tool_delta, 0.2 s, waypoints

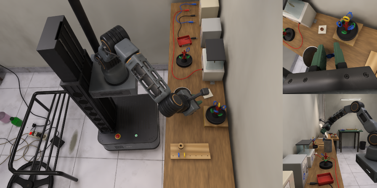R 108 829 451, 57 70 43, 45 17 -87, 21. Base. Camera 1028, -13 84 52, 99 15 0

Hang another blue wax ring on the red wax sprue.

R524441520519507479499
